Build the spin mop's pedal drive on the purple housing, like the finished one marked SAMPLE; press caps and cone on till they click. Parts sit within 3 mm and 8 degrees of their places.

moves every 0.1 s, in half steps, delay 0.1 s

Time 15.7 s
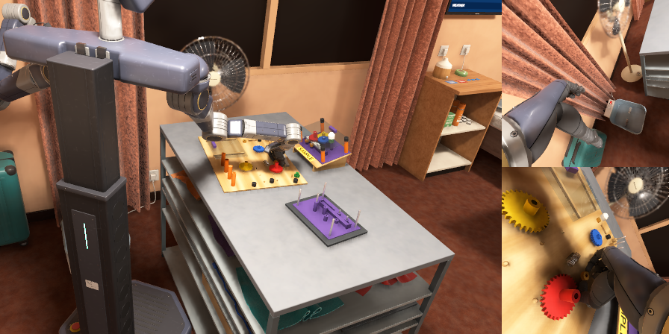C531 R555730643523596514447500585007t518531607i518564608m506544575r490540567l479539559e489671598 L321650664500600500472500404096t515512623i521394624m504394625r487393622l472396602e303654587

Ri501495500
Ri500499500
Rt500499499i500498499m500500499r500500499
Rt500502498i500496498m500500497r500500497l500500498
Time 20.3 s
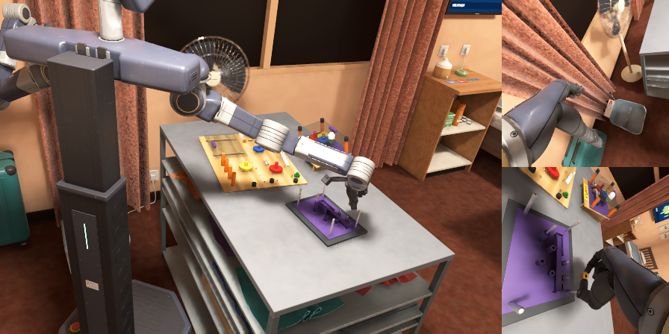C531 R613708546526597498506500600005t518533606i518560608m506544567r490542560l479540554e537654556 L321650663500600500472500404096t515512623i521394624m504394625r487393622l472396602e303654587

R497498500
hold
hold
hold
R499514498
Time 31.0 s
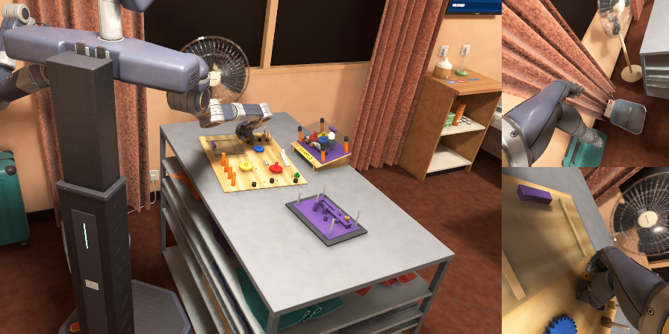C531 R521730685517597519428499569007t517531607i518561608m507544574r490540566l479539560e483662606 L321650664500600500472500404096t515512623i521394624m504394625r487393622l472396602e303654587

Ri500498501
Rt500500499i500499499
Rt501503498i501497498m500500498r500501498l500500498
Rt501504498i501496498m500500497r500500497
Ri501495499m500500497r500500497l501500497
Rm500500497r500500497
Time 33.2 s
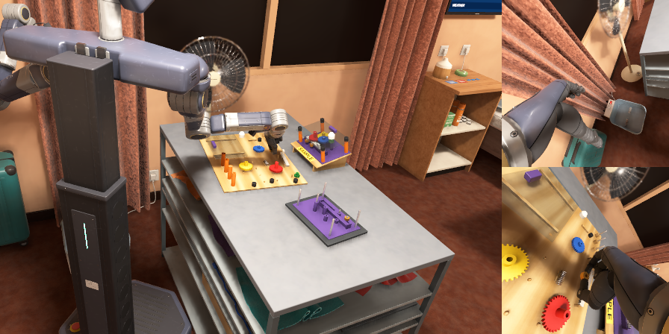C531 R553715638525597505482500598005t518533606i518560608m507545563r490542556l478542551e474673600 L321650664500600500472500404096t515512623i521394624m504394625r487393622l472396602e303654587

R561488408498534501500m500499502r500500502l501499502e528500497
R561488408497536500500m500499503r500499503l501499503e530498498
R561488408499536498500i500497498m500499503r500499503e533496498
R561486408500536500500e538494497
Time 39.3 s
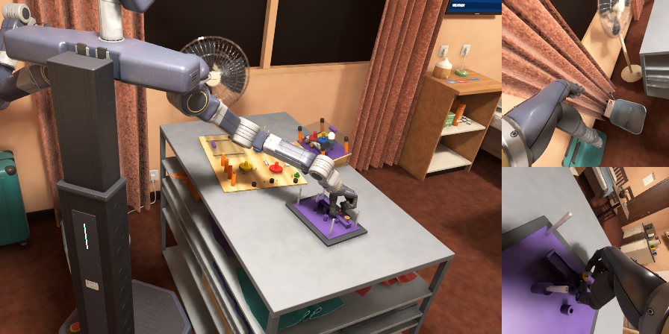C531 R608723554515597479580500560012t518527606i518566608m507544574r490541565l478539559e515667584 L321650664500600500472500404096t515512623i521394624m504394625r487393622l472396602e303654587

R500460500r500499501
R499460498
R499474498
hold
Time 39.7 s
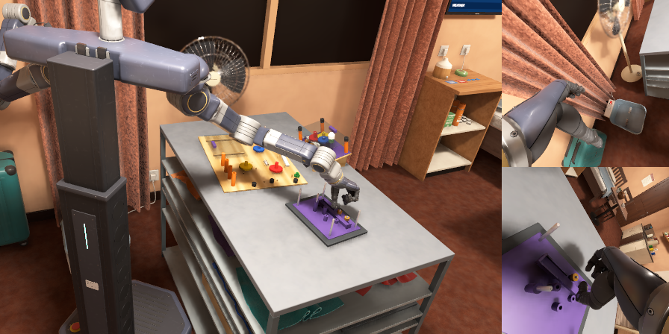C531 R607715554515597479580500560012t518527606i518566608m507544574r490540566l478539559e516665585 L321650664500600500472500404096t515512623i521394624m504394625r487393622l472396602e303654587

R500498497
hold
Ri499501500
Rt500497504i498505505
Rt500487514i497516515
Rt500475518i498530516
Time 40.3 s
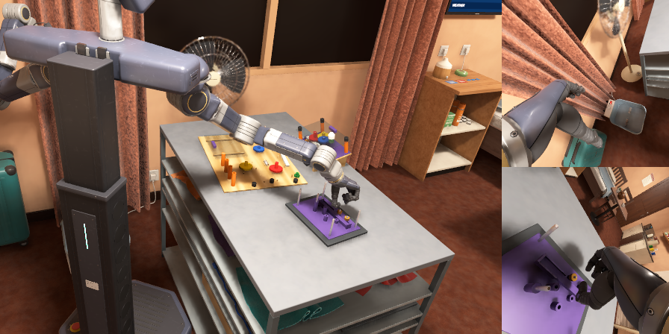C531 R607715554515597479580500560016t518525609i516570612m507544574r490540566l478539559e516665585 L321650664500600500472500404096t515512623i521394624m504394625r487393622l472396602e303654587

Rt499468512i500532508
Rt499475503
Rt498487498
Rt498495498
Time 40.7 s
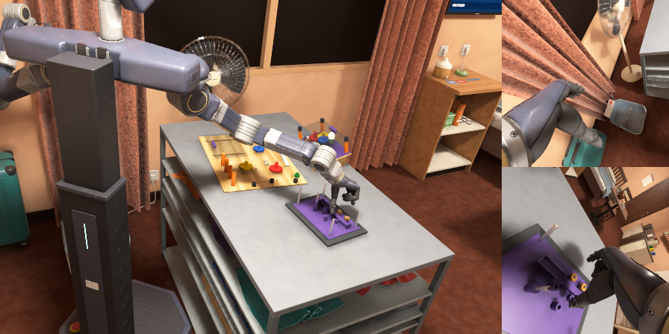C531 R607715554515597479580500560068t517491624i515605624m507544574r490540566l478539559e516665585 L321650664500600500472500404096t515512623i521394624m504394625r487393622l472396602e303654587

hold
R499494498t499507501i499496501
R494470505502502499500t500516501i500489501e498488514
R487444517t500516501i500488501e491480529
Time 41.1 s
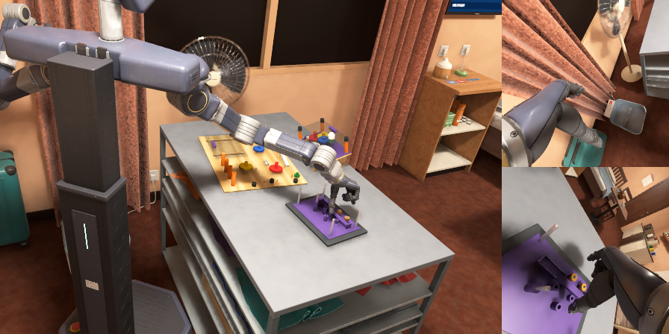C531 R607714554515597479580500560065t515493624i515602625m507544574r490540566l478539559e516664586 L321650664500600500472500404096t515512623i521394624m504394625r487393622l472396602e303654587

R468446544500504500500t500512500i500487500e465490543
R447464566498508501500t500514500i500487500e436502555
R436480579498510501500t500515500i500487500e419508555
R436490582500510500500t500513500i500488500e414508548
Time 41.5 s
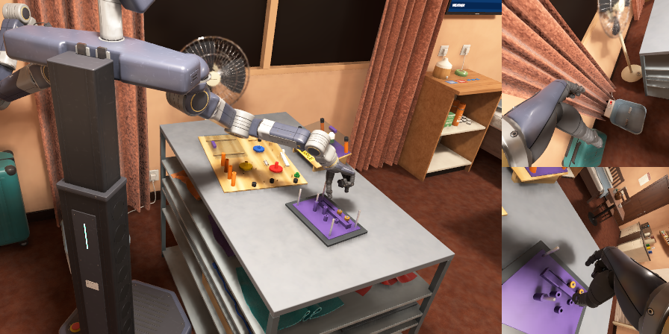C531 R599704565515597479583500556037t515512624i515584625m507544574r490540566l478539559e504664597 L321650664500600500472500404096t515512623i521394624m504394625r487393622l472396602e303654587

R437500583500508500500t500510500i500488500e410508539
R436508582501508502500t500508500i500488500e409508532
R438508581501510502500t500501499i500496499m500500499e410504526
R438508581500510500500t500499500i500498500m499500500e411498521
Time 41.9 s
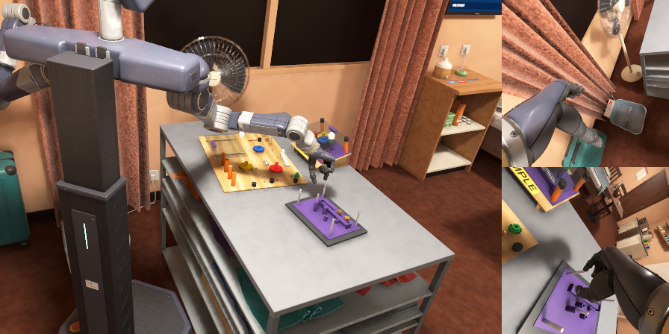C531 R585705584514597478586499550016t515525624i515569625m507544574r490540566l478539559e483665604 L321650664500600500472500404096t515512623i521394624m504394625r487393622l472396602e303654587

R439508582500508500500t501500500i500498500
R437508583500508503500t501506499i501494499m500500499r500500499l500500499
R439508582500510503500t500501500i499500500m501500500r500500501l501500500
R439508582500510500500t500504499i500497499m500500499r499500500e428482506
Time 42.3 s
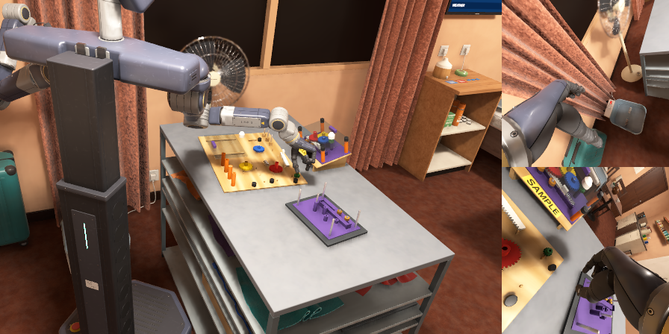C531 R571706602511597477590500544013t516527624i516566625m506544574r490540565l478539559e465664607 L321650664500600500472500404096t515512623i521394624m504394625r487393622l472396602e303654587

R439508582500508500500t499500501i499501501m500500501r500500501l500500501e432482503
R437508583500508500500t500502500i500498500m499500500r500500499e442484498
R438508581500510500500t500506499i501494499m500500497r500500497l500500498e449486495
R438510581501510502500t500499500i500501500m500500501r500500501l501500500e456488495
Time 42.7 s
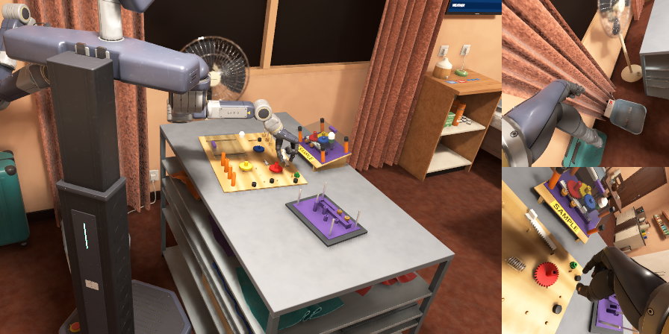C531 R557708620511596476592499538011t515528624i515566625m506544574r490540565l478539560e452661606 L321650664500600500472500404096t515512623i521394624m504394625r487393622l472396602e303654587

R441512578501508502500r500500501
R448516571500508500500i499504501m500500502l500500501
R466526548500506500500
R484536522
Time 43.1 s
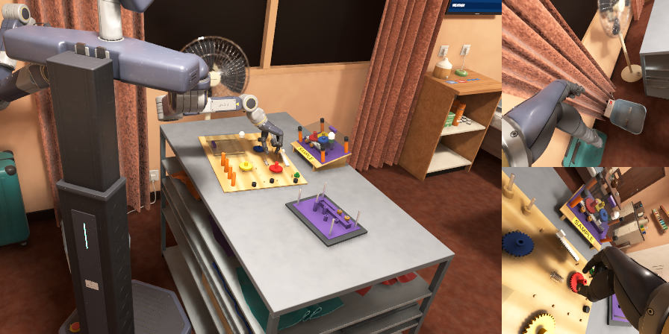C531 R545711637509596475595499532013t515527624i515567625m506543574r490540566l479539559e446661604 L321650664500600500472500404096t515512623i521394624m504394625r487393622l472396602e303654587

R495524506
hold
R500500497
hold
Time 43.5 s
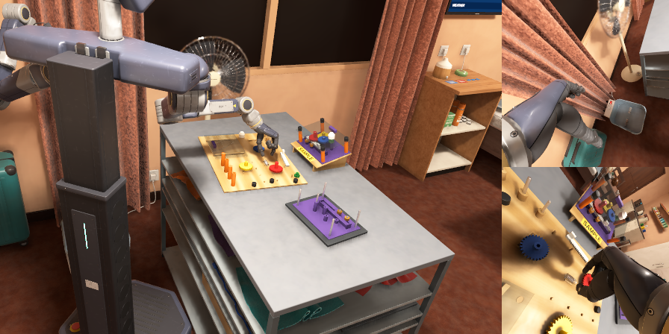C531 R543715639509597475595500532013t515527624i515567626m506543574r490540566l479539559e447662604 L321650664500600500472500404096t515512623i521394624m504394625r487393622l472396602e303654587

hold
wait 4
R503500498
hold
hold
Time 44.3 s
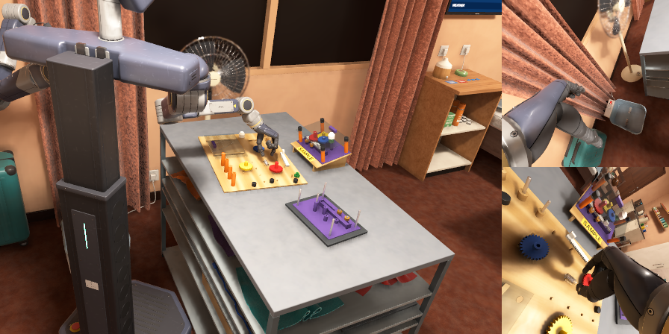C531 R544716639509597475595500532013t515527624i515567626m506543574r490540566l479539559e447662604 L321650664500600500472500404096t515512623i521394624m504394625r487393622l472396602e303654587

hold
R512502493
R525504489
R529500489e521492512
R526496491
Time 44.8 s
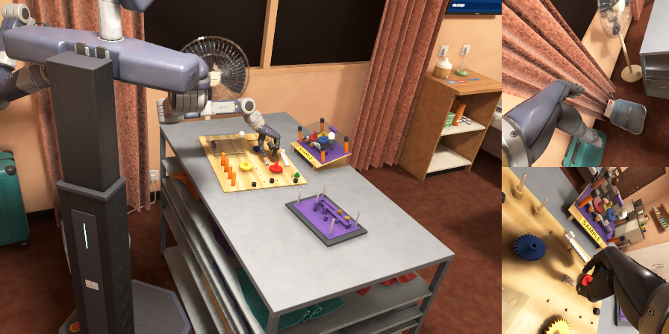C531 R547716638509597475595500532013t515527624i515567626m506543574r490540566l479539559e450662605 L321650664500600500472500404096t515512623i521394624m504394625r487393622l472396602e303654587

R515496494
R506498495
hold
hold
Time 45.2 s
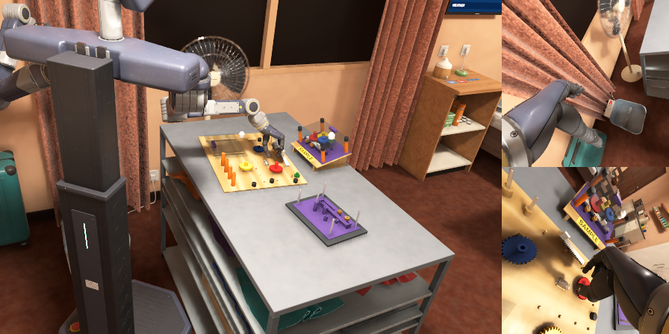C531 R550716637508597475595500532013t515527624i515567626m506543574r490540566l479539559e451661606 L321650664500600500472500404096t515512623i521394624m504394625r487393622l472396602e303654587

hold
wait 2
R502524499500488500500
R502544499501480502500
R503546498501486502500
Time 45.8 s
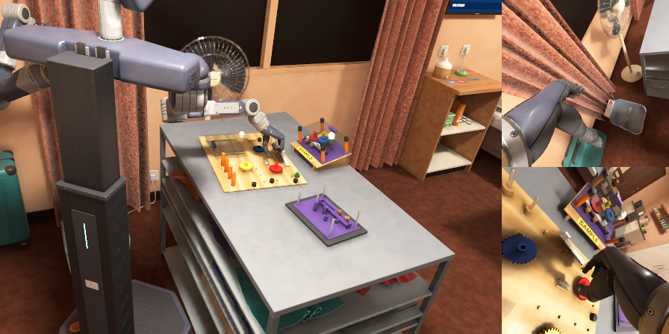C531 R550719637510596476593500537013t515527624i515567626m506543574r490540566l479539559e451663604 L321650664500600500472500404096t515512623i521394624m504394625r487393622l472396602e303654587

R503534498500494500500
R500518497
R500514497t503503500
Rt505502501
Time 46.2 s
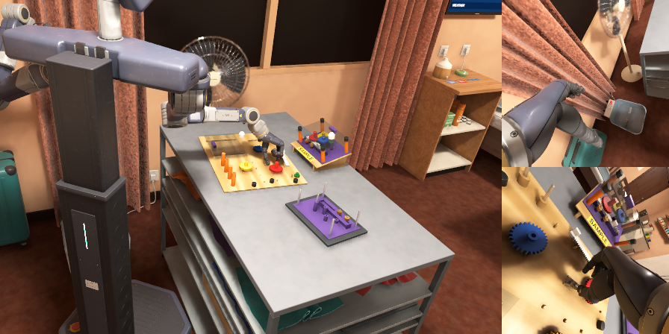C531 R550724637511596476591500541014t511526624i515567626m506543574r490540566l479539559e452665603 L320650663500600500472500404096t515512623i521394624m504394625r487393622l472396602e303654587

Rt507501501
Rt509501501
R498492501t510502501
R496470501t511502501e487484509
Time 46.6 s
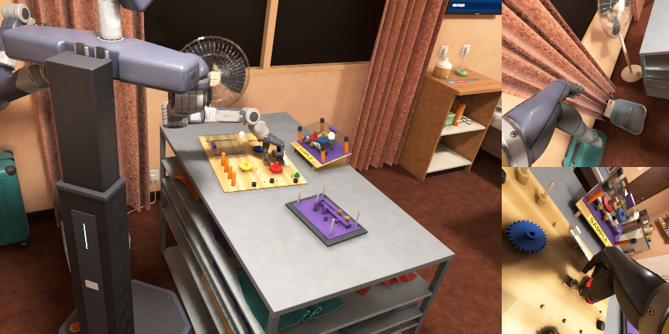C531 R550724636511596476591500541014t511526624i515567626m506543574r490540566l479539559e452665603 L321650663500600500472500404096t515512623i521394624m504394625r487393622l472396602e303654587

R497456500t504501500
R498456497t498499500
R499472496t496499500
R500488497
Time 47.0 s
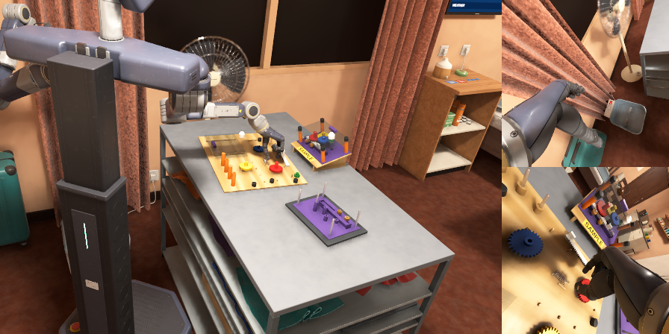C531 R549716637511597476591500541013t518527625i515567626m506543574r490540566l479539559e450662605 L321650664500600500472500404096t515512623i521394624m504394625r487393622l472396602e303654587

hold
hold
R487498512500512500500
R472496526500522500500
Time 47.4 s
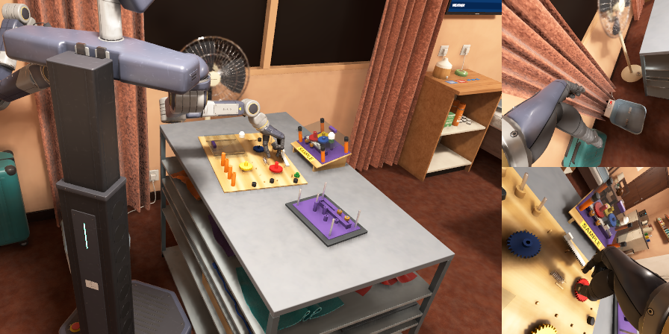C531 R549715637510597476592500540013t515527625i515567626m506543574r490540566l479539559e450661605 L321650664500600500472500404096t515512623i521394624m504394625r487393622l472396602e303654587

R471498529500522500500
R480502520500518500500
R490502510500510500500
hold
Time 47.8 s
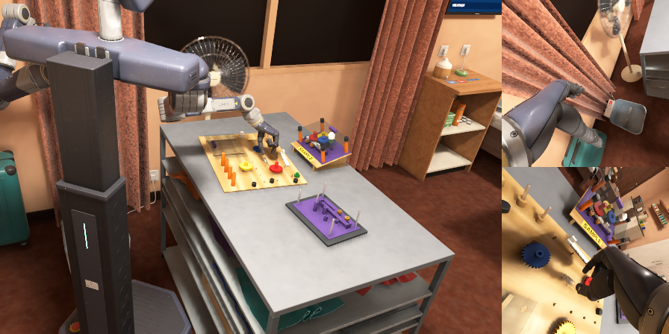C531 R543715643507597475597500526013t515527625i515567626m506543574r490540566l479539559e449661605 L321650664500600500472500404096t515512623i521394624m504394625r487393622l472396602e303654587

hold
R502500496
hold
hold
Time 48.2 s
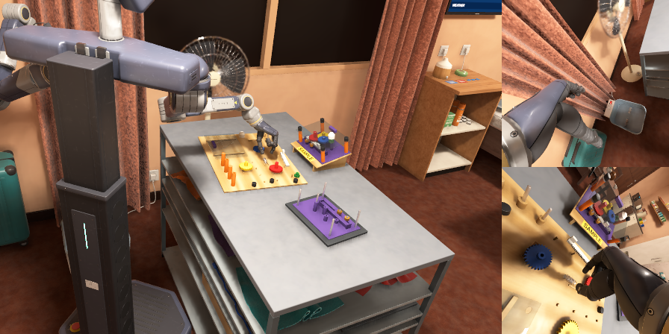C531 R543715643507597475597500526013t515527625i515567626m506543574r490540566l479539559e449661605 L321650664500600500472500404096t515512623i521394624m504394625r487393622l472396602e303654587

hold
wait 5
R499524498
R498546497e506514491
R499548496e507514492
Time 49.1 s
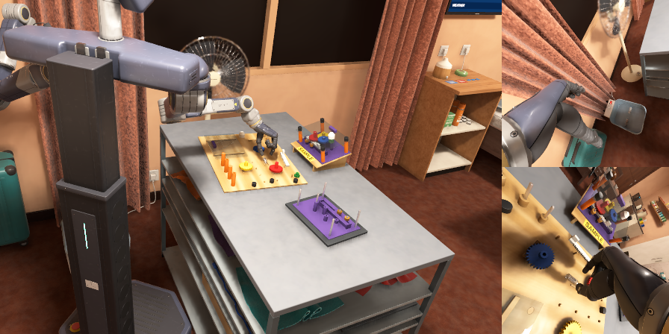C531 R543720643507596475597500526013t515527625i515567626m506543574r490540566l479539559e450662604 L321650664500600500472500404096t515512623i521394624m504394625r487393622l472396602e303654587

R502534499
R500518497
R500504497
hold
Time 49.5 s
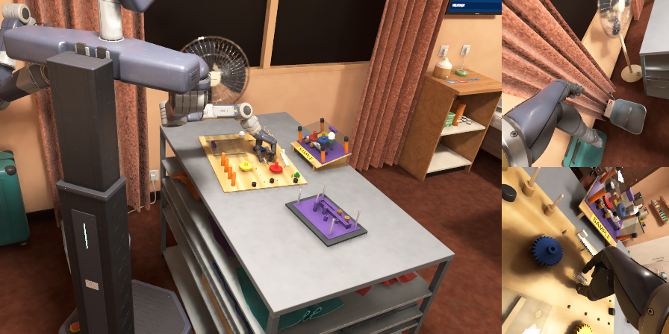C531 R543725643507597475597500526013t515527625i515567626m506543574r490540566l479539559e451664604 L321650664500600500472500404096t515512623i521394624m504394625r487393622l472396602e303654587

hold
Rt499506500i500495500
hold
Rt500507500i501494500
Rt500506500i500494500
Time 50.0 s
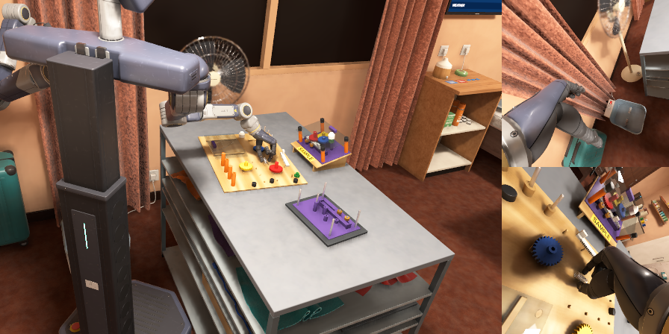C531 R543725643507597475597500526005t515533625i515562626m506543574r490540566l479539559e451664604 L321650664500600500472500404096t515512623i521394624m504394625r487393622l472396602e303654587

Ri500494500
Rt500501499i500494500
Rt501506498i501496498
Rt501511497i501492497m500500497r500501498l500500498
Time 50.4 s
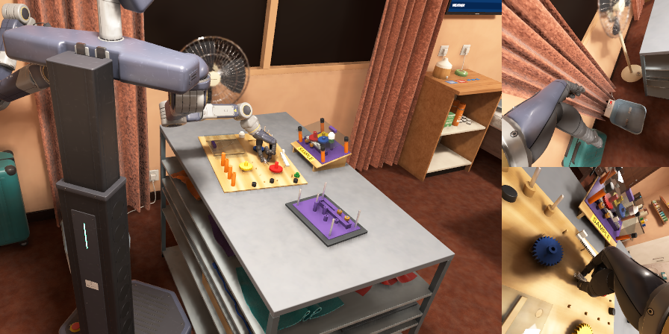C531 R543725643507597475597500526002t515534625i516559626m506543574r490540566l479539559e451664604 L321650664500600500472500404096t515512623i521394624m504394625r487393622l472396602e303654587

Rt501513496i501491496r500500497l501500497
Rm500500497r500500497
Rm500500497r500500497l501501497
Rm500500497r500500497
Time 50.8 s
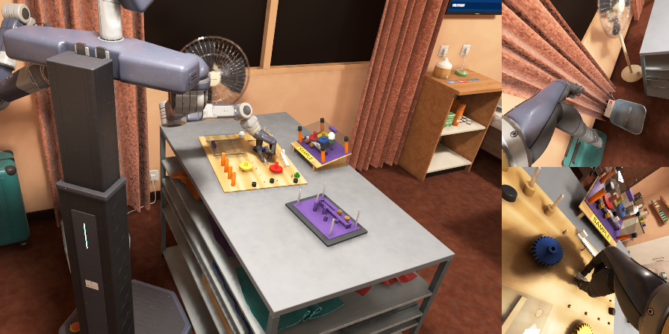C531 R543725643507597475597500526001t515535625i516559625m506544570r490540562l479540556e451664604 L321650664500600500472500404096t515512623i521394624m504394625r487393622l472396602e303654587

Rm500500497r500500497l500500498
Rm500500497r500500497l500500498
hold
R504484495m500500497r500501497l500501498
R507458490501498502500
R519442471501496502500i502490497m500500497l500501498
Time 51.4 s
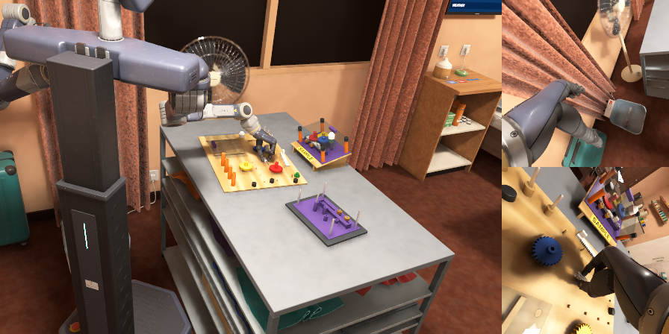C531 R544721642507597475596500527001t515535624i516559625m507544565r490541557l479541552e450663604 L321650664500600500472500404096t515512623i521394624m504394625r487393622l472396602e303654587

R537444443502494499500m500501498r499501499l500501499
R551456421502494499500e505486511
R559472412500492500500e519490513
R563484409499492498500t502510497m500500499r500502499e532500509
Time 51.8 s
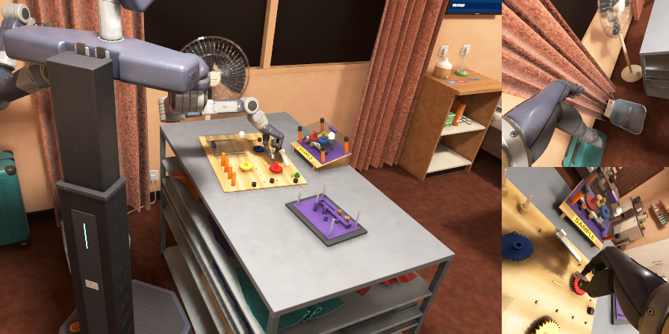C531 R553711627508597476595500531001t515536624i516559626m507545563r490542556l478542551e451660607 L321650664500600500472500404096t515512623i521394624m504394625r487393622l472396602e303654587

R563490407499492498500
R561492408500492500500
R560492409502490499500
R560492409500490497500
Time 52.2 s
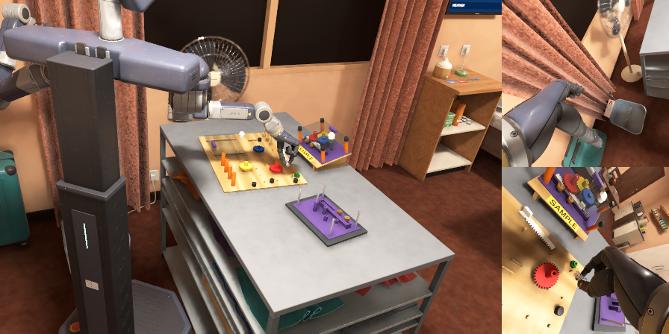C531 R565710610510597477593499536001t515535624i516559626m507545562r490543556l478542551e461663607 L321650664500600500472500404096t515512623i521394624m504394625r487393622l472396602e303654587

R561492408499490498500e570516494
R561492408500492500500e578512492
R561492408502492499500e581514485
R561494408500490497500e583512478
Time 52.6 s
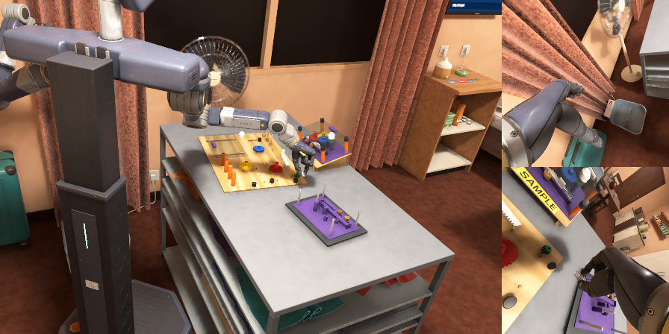C531 R578708591512597477591498542001t515535624i516559626m507545562r490543556l478542551e478666605 L321650664500600500472500404096t515512623i521394624m504394625r487393622l472396602e303654587

R560496409500490497500
R558504413502492499500
R554520418500494500500
R539534439500494500500
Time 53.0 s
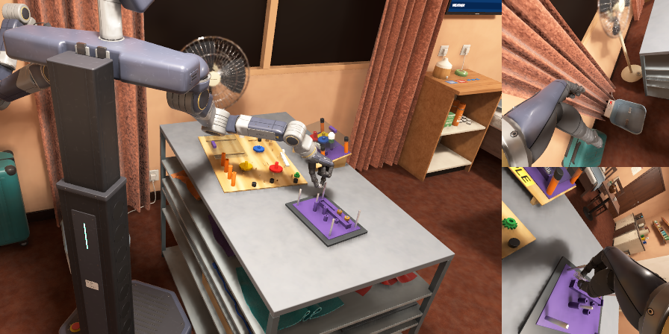C531 R591708572515597479587497548001t515535624i516559626m507545562r490543556l478542551e496668598 L321650664500600500472500404096t515512623i521394624m504394625r487393622l472396602e303654587

R521544467e522512479
R506536488e503508490
R499516496500500497500
R499502498
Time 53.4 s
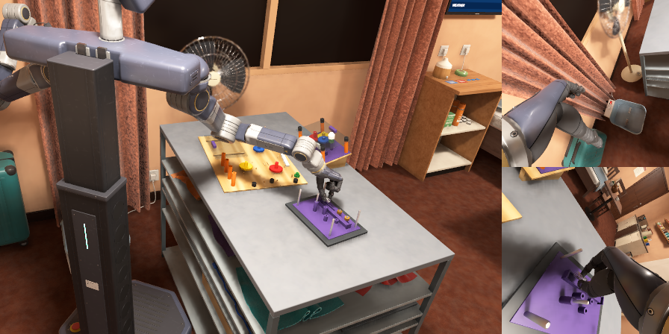C531 R595716566515597479586497550001t515535624i516559626m507545562r490543556l478542551e499670594 L321650664500600500472500404096t515512623i521394624m504394625r487393622l472396602e303654587

hold
hold
hold
hold
hold
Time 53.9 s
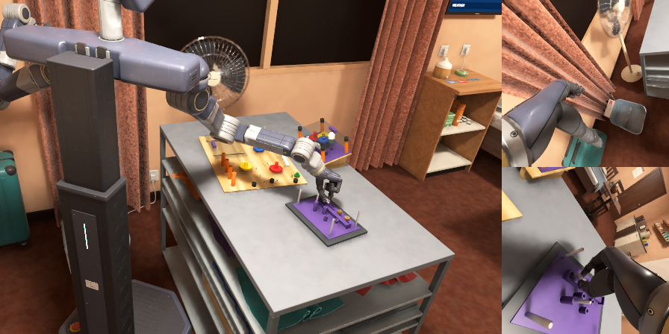C531 R595716566516596479586497550001t515535624i516559626m507545562r490543556l478542551e498670594 L321650664500600500472500404096t515512623i521394624m504394625r487393622l472396602e303654587

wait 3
R500502497
R500506497
R500510497
R499510498
R499510498
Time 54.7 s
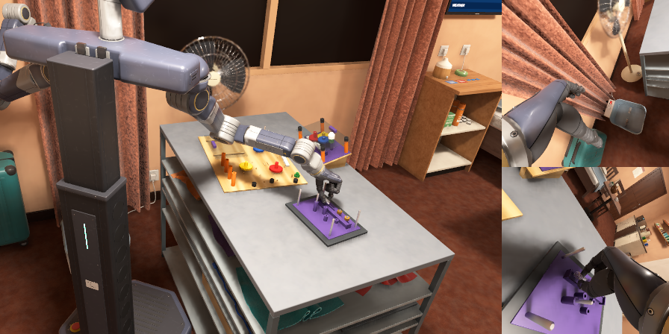C531 R595717566516596479586497550001t515535624i516559626m507545562r490543556l478542551e498671594 L321650664500600500472500404096t515512623i521394624m504394625r487393622l472396602e303654587

R499508498
R500504497
Rt503510497
hold
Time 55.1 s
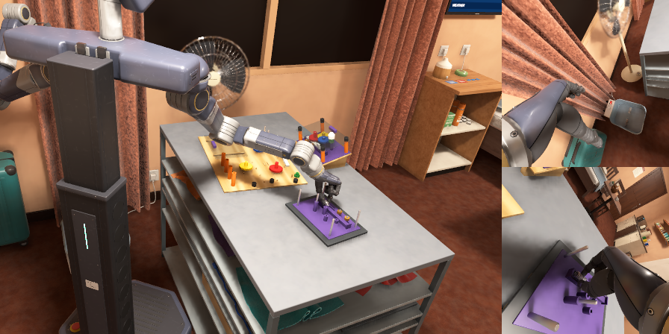C531 R595719566516596479586497550001t515535624i516559626m507545562r490543556l478542551e498671593 L321650664500600500472500404096t515512623i521394624m504394625r487393622l472396602e303654587

hold
hold
hold
R499500498
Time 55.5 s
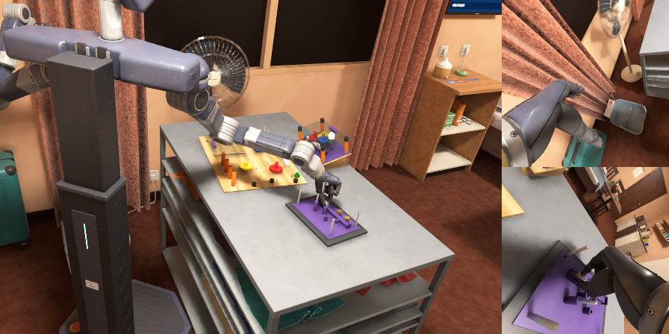C531 R595719566516596479586497550001t517535625i516559626m507545562r490543556l478542551e498671593 L321650664500600500472500404096t515512623i521394624m504394625r487393622l472396602e303654587

hold
R499500498
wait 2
R496500505
R494500509
R495500506t500510497
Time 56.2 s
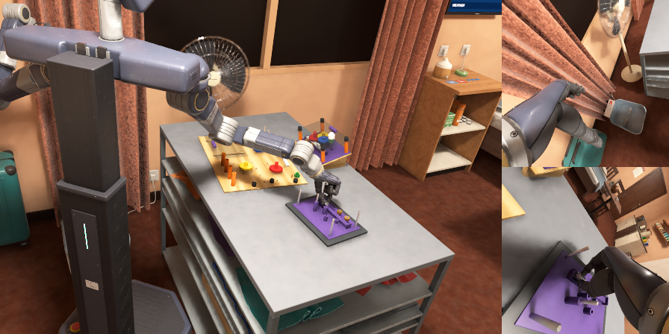C531 R595719566516596479586496550001t516536624i516559626m507545562r490543556l478542551e497672594 L321650664500600500472500404096t515512623i521394624m504394625r487393622l472396602e303654587

hold
hold
hold
Rt501503499i500496499
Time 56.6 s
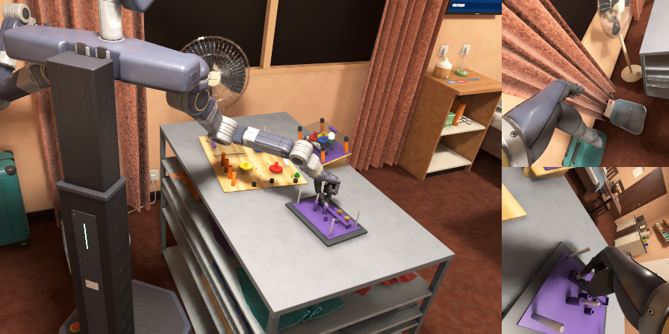C531 R594719567516596479586496550000t515539624i517556625m507545562r490543556l478542551e496672594 L321650664500600500472500404096t515512623i521394624m504394625r487393622l472396602e303654587

Rt500498501i500502501
Rt500495501i499504501
Rt500494500i499505500
Rt501494500i500505500
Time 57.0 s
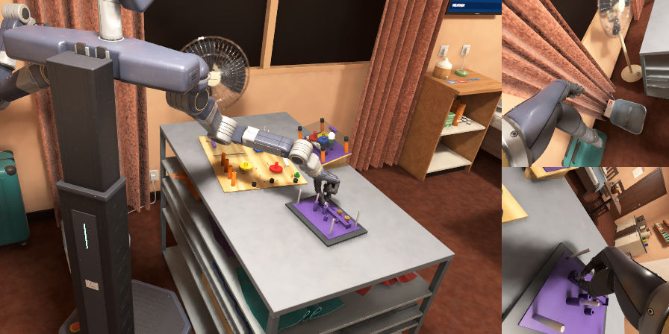C531 R594719567516596479586497550002t514535624i516560626m507545562r490543556l478542551e496672594 L321650664500600500472500404096t515512623i521394624m504394625r487393622l472396602e303654587

Rt501495500i500505500m500500502r500499502l500499501
Rm500499507r500496504l500499504
Rt500498500i499501500m500499505r500499505l500499503
Rm500498505r500499503l501499505
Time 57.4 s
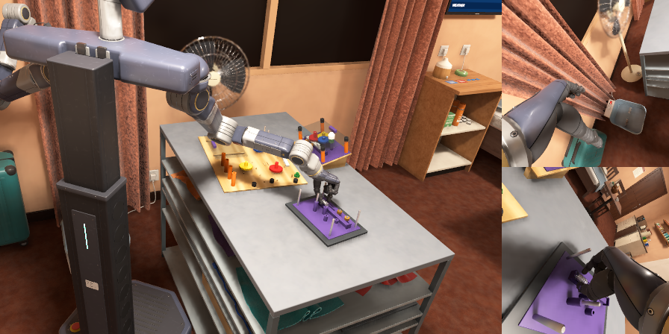C531 R594719567516596479586497550009t515530624i516565626m507544568r490541559l478540554e496672594 L321650664500600500472500404096t515512623i521394624m504394625r487393622l472396602e303654587

Rm500498504r500501504l500500503
Rl500500503
Rm500500502r500501503
Rm500501502r500500502
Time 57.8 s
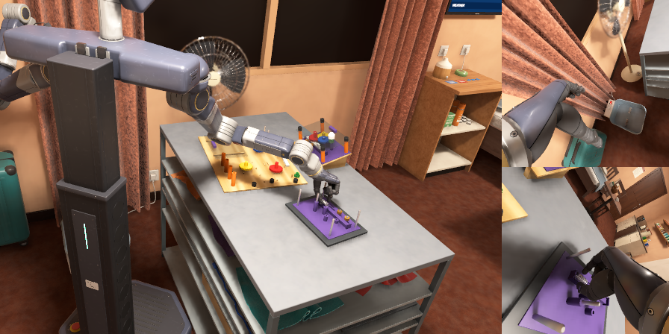C531 R594719567516596479586497550008t515530624i515564626m507542572r490542564l478540558e496672594 L321650664500600500472500404096t515512623i521394624m504394625r487393622l472396602e303654587

R500482500l501500501
R498454504501502502500r500499501e506480518
R492434523501504502500m499501501r500499501l501499501e501468532
R486430548502506503500m499501501
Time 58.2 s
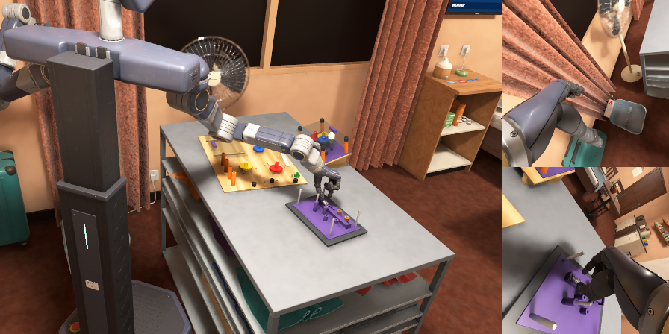C531 R594711569515597480587497549008t515530624i515564626m507543573r490541565l479540559e497668597 L321650663500600500472500404096t515512623i521394624m504394625r487393622l472396602e303654587

R478444571505508504500
R473470585505510504500
R470494591506510505500e449478532
R470504594506510505500m500500501e450478529
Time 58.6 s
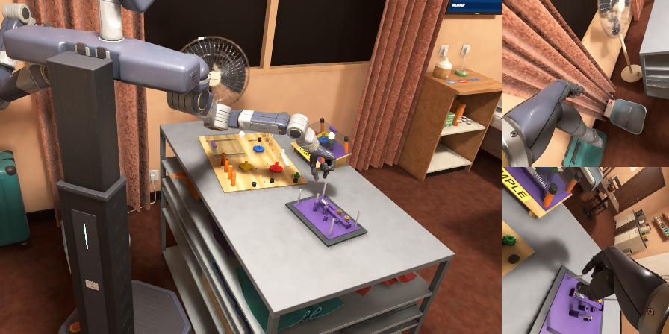C531 R588703587511598482590497543009t515530624i515564626m506543574r490540566l479539559e488663605 L321650664500600500472500404096t515512623i521394624m504394625r487393622l472396602e303654587

R471506596506510505500e452480526
R470506594508512504500e455482520
R471504596508512504500e459480518
R471506596507512502500e463482514
